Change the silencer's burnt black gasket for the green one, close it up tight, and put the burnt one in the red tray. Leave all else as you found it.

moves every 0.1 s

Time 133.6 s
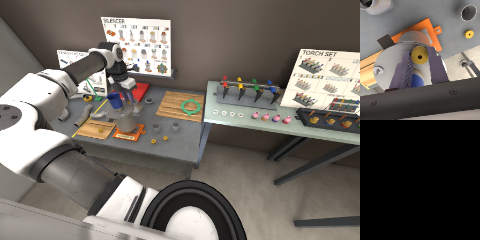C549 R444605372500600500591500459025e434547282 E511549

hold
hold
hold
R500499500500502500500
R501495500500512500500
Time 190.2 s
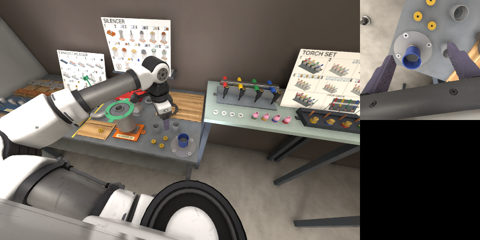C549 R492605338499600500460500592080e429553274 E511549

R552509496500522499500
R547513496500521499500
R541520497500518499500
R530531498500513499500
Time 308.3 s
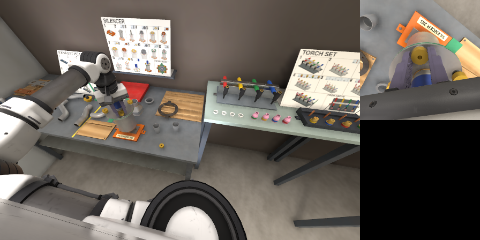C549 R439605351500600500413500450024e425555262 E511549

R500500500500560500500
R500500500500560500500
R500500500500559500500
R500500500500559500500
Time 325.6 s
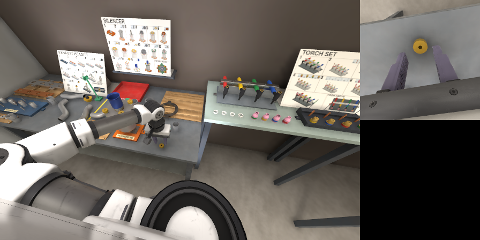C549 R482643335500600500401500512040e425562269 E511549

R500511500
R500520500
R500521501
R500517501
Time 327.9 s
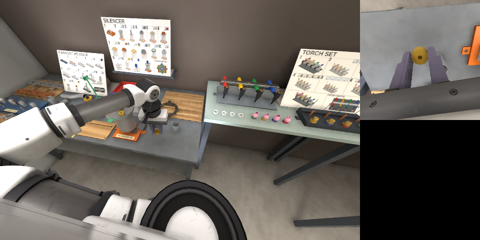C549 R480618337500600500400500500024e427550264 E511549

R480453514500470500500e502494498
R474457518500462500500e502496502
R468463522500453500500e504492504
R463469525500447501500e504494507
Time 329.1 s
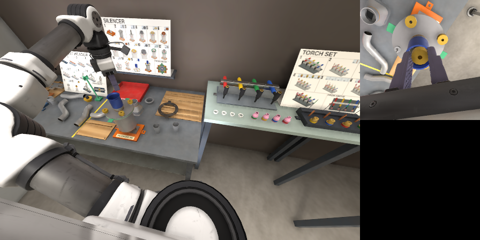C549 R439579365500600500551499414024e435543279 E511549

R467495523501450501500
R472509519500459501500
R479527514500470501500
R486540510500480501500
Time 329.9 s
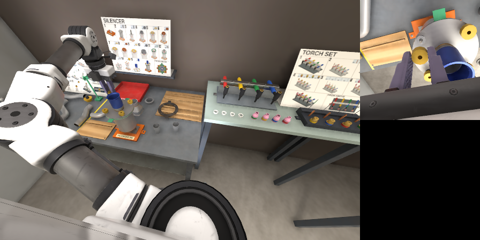C549 R423594376500600500598500479024e435550287 E511549

hold
hold
hold
R500501500
R501504500
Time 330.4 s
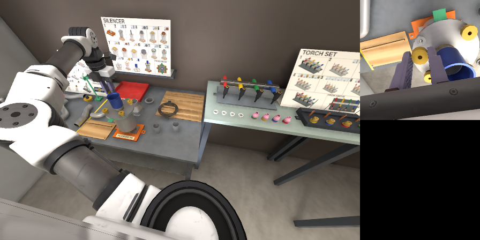C549 R423595376500600500598500479024e435550287 E511549

R501506500
R501505501
R500505501
R501505500
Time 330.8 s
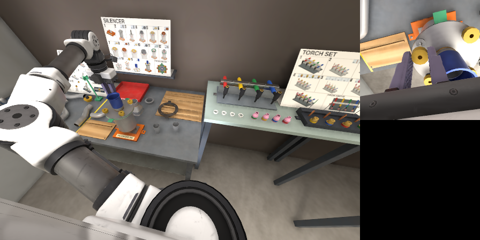C549 R423597376500600500598500479024e435551287 E511549

R501505500
R501505500
R501506500
R500506500
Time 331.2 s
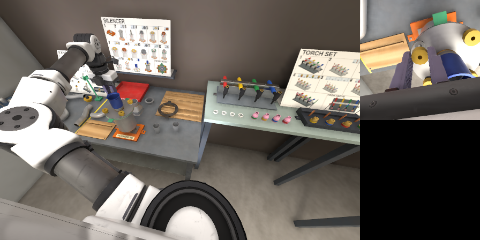C549 R424599376500600500598500479024e434552287 E511549

R500505500
R500505500
R500505500
R500505500
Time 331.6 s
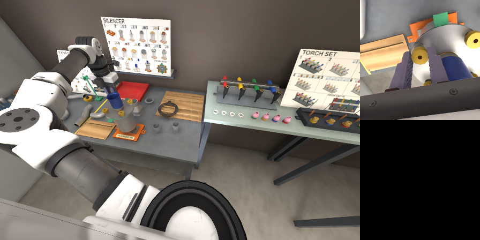C549 R424601376500600500598500479024e434553287 E511549

R500505500
R500505500
R500506500
R500505500
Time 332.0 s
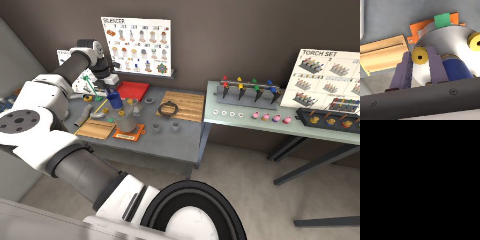C549 R424604376500600500598500479024e433554286 E511549

R500503500
hold
hold
R500501500500512500500
R500500500500526500500
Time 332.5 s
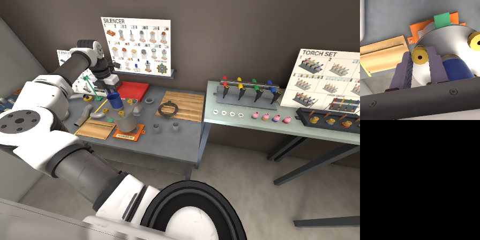C549 R424604376500600500596500473024e433555287 E511549

R500500500499542500500
R500500500499553500500
R501500500500558500500
R501500500500559500500
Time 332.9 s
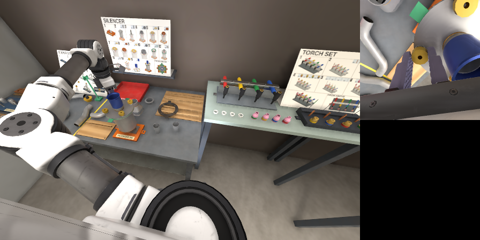C549 R424604376500600500555500417024e433556287 E511549

R501500500499559500500
R500500500499560499500
R500500500499560499500
R500500500499560500500
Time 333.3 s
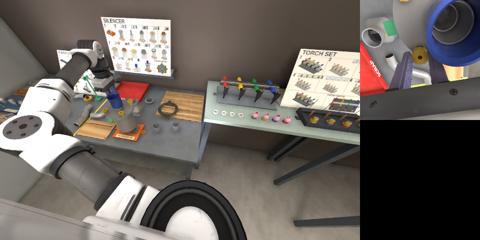C549 R424604376500600500472500404024e432559287 E511549

R500500500500560500500
R500500500500559500500
R500500500499559500500
R500500500499560500500
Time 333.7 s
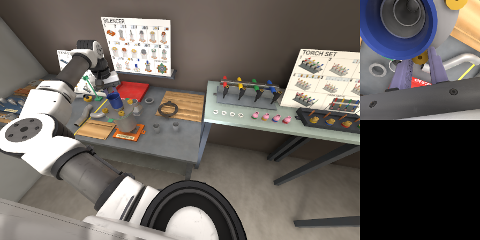C549 R424604376500600500409500460024e432560287 E511549

R500500500499560500500
R500500500500559500500
R500500500500559500500
R500500500499560500500
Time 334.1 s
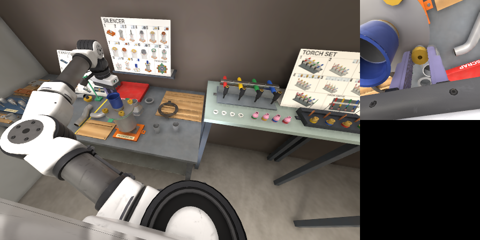C549 R424604376500600500410500544024e432562287 E511549

R500500500499560500500
R500500500499560500500
R500500500499559499500
R500500500499559499500
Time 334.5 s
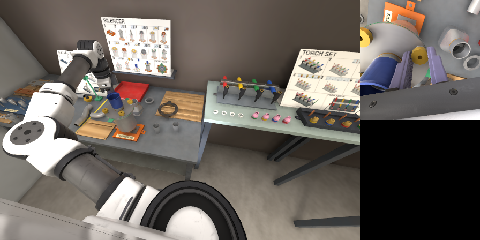C549 R423604376500600500476500597024e432563287 E511549

R500500500499560500500
R500500500499558500500
R500500500499547500500
R500500500499535500511
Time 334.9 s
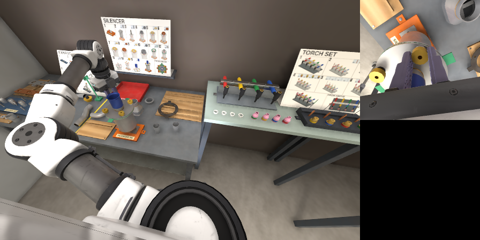C549 R424604376500600500547500588024e431564288 E511549

R500500500500519500500
R500500500500507500500
hold
hold
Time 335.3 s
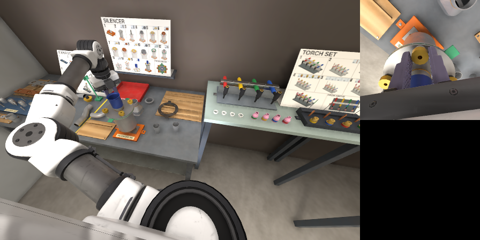C549 R424604376500600500567500574026e431564288 E511549

hold
R500499501500498500500
R499495502500488500500
R498491502500474500500
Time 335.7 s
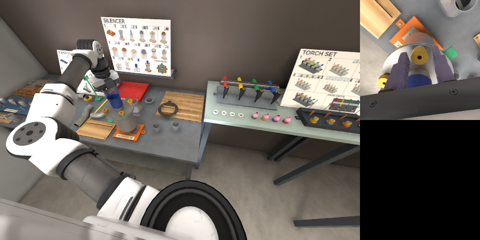C549 R423603376500600500561500579035e432564288 E511549

R498491503500459500500e503497505
R498494504500447500500
R498498502500441500500
R499500500500440501500
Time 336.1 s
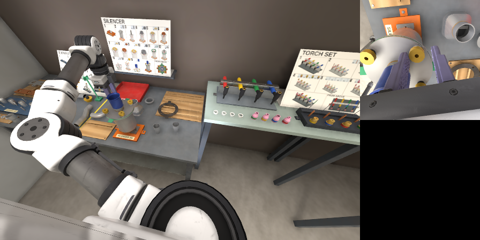C549 R423601378500600500506500600035e433562290 E511549

R500500500500440501500
R500500500501440500500
R500500500501440500500
R500500500501441500500
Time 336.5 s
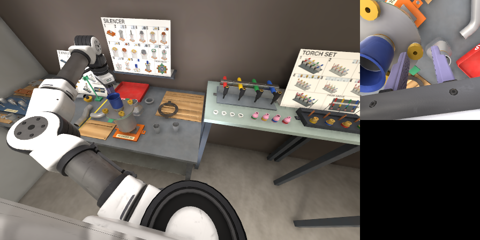C549 R422601378500600500420500560035e433561289 E511549

R500500500500441500500
R500500500500440500500
R500500500500440500500
R500500500501440500500
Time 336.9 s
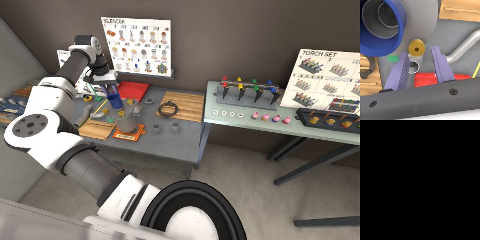C549 R423601378500600500403500477035e433560290 E511549

R500500500501440501500
R500500500500440501500
R500500500500440500500
R500500500501440500500e500499500
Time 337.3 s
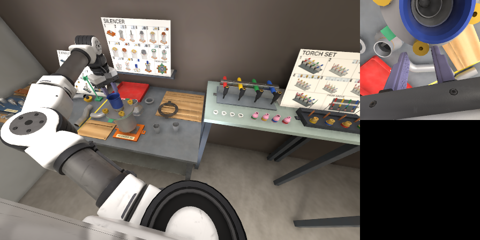C549 R423601378500600500455500411035e434558289 E511549

R500500499501440500500
R500500500500440500500
R500500500500440500500
R501501500500440500500
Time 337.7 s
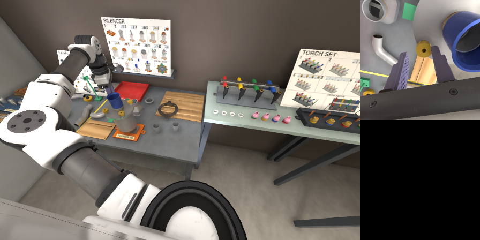C549 R423601378500600500540500408035e434556289 E511549

R501502498500440500500
R502504497500442500500
R502507496500452500500
R502509497500466500465
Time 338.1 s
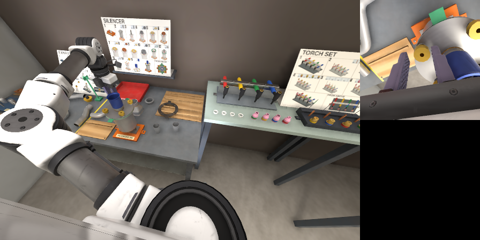C549 R423603377500600500594500466035e434555287 E511549

R501506498500482500500
R500503500500493500500
R500500500
hold
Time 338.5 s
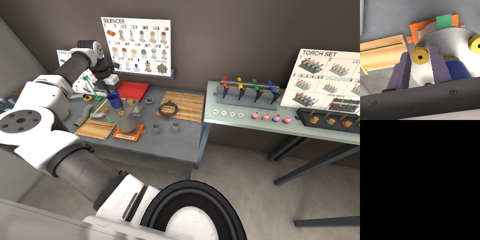C549 R424604376500600500598500482024e433555287 E511549

hold
hold
hold
R500500500500513500500
R500500500500527500500
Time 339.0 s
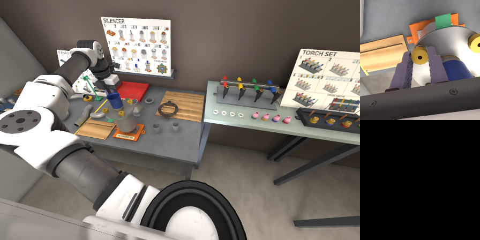C549 R424604376500600500597500476024e433555287 E511549

R500500500500542500500
R500500500500553500500
R500500500500558500500
R500500500500559500500
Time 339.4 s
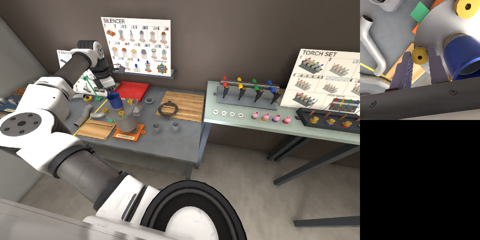C549 R424604376500600500566500425024e433557287 E511549

R500500500500560500500
R501500500500560500500
R500500500499560500500
R500500500499560500500
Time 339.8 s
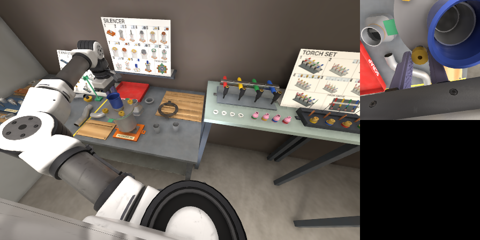C549 R424604376500600500474500403024e432559287 E511549

R500500500499560500500
R500500499499560500500
R500500499499560500500
R500500500499560500500
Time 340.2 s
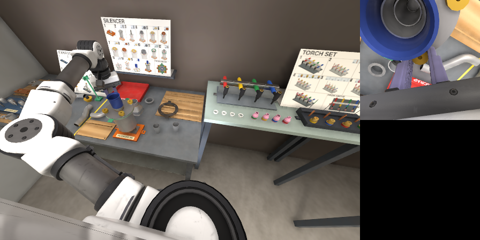C549 R424604376500600501409500458024e432560287 E511549

R500500500499560500500
R500500500499560500500
R500500500499560500500
R499500500499560500500
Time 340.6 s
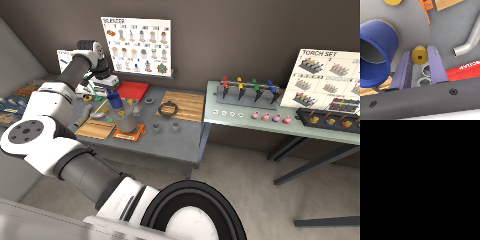C549 R424604376500600500410500543024e432562287 E511549

R499500500500560500500
R499500500500560500500e499506501
R500500500499560500500
R500500501499560500500
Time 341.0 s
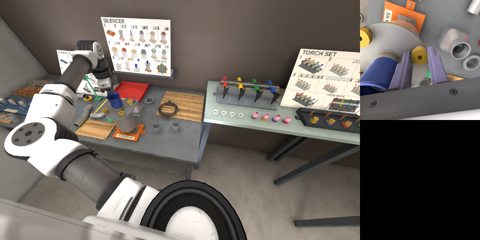C549 R423604376500600500465500594024e431564287 E511549

R500500501499560500500
R499500501499558500500
R499500501499548500500
R500500501500535500511
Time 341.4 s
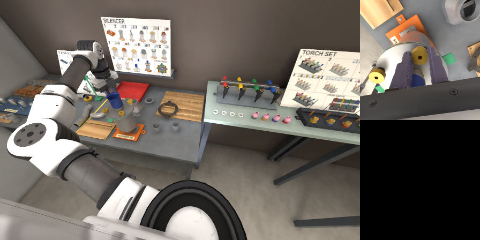C549 R423604376500600500547500588024e431565288 E511549

R500500501500519500500
hold
hold
R500499500500498501500
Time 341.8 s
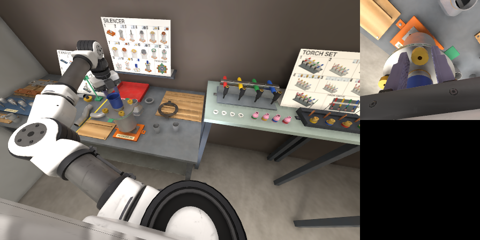C549 R423604376500600500567500575035e432565288 E511549

R499495501500488501500
R498491502500475500500
R498492504500459500500
R498494504500447500500
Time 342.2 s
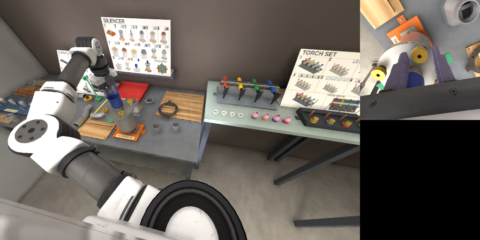C549 R423602377500600500537500593035e433563289 E511549

R498497502501441500500
R499499500501440500500
R500500500501440500500
R500500500500440500500
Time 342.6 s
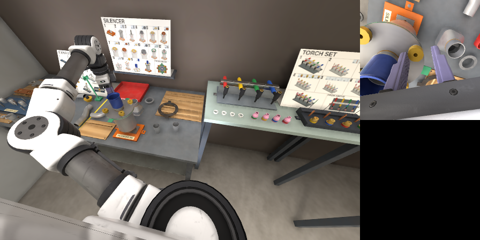C549 R422601378500600500463500593035e433561290 E511549

R500500500500440500500
R500500500500440500500e500501500
R500500500501440500500
R500501500501440500500
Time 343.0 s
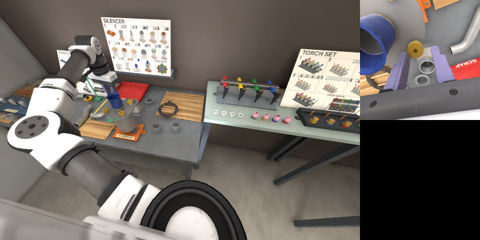C549 R423601378500600500402500520035e433561290 E511549

R500500499500440501500
R500500499500440500500
R501500500500440500500
R500500500500440500500
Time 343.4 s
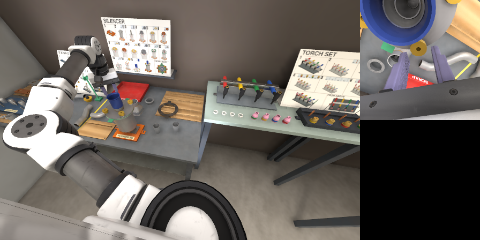C549 R422601377500600500415500447035e433559289 E511549

R500500501500440500500
R500500500501440500500
R500500500501441501500
R500500499500440501500
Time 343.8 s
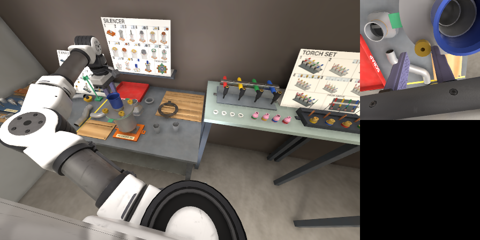C549 R422601378500600500497500400035e434558289 E511549

R500500500500440500500
R500500500500440500500
R501502498500440500500
R503504497501442500500
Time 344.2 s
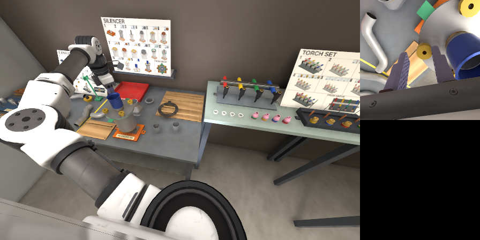C549 R423601377500600500575500434035e434555288 E511549

R502508496500453500500
R502509497500466500465e497503496
R501506498500481500500
hold
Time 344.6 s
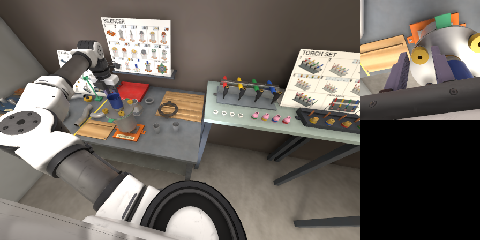C549 R424604376500600500598500479035e433556286 E511549

R500500500500499500500
hold
hold
hold
hold
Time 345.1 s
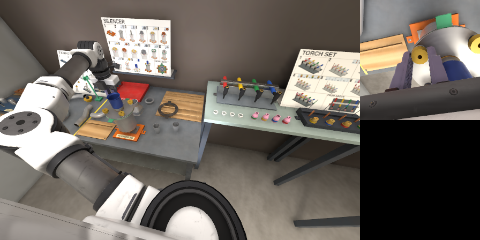C549 R424605376500600500598500482024e433556287 E511549

R500500500500512500500
R500500500500527500500
R500500500500542500500
R500500500500553500500
